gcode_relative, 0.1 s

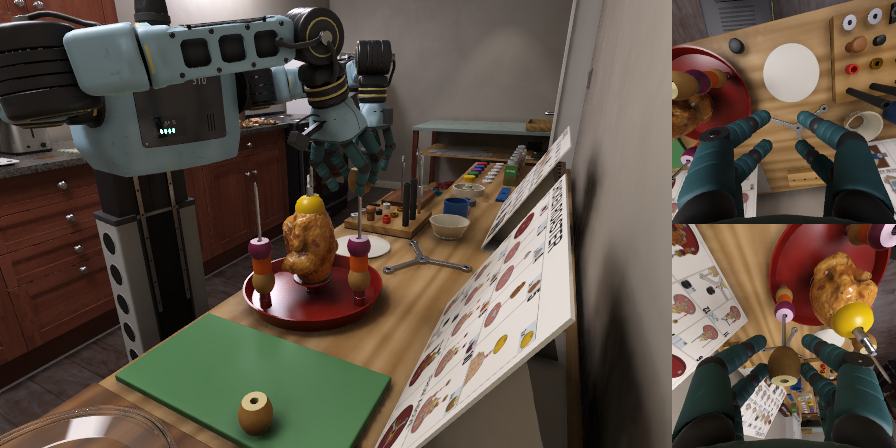R 504 36 1048, 3 37 -93, -100 7 -1, 36, tips 18 -26 131, 19 26 132, -19 25 132, -19 -25 132. L 397 267 1021, 0 0 -100, 7 100 0, 27, tips 18 21 131, 19 -22 131, -19 -21 131, -19 21 131. Base. Camera 856 -477 1197, -57 75 -34, 80 60 -2

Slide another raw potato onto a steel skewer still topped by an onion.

T1 G91 G1 X-0.1 Y0.2 Z-14.6 A0.5 B0.0 C0.0 S35.3
T2 G91 G1 X0.0 Y0.0 Z0.0 A0.0 B0.0 C0.0 S26.4
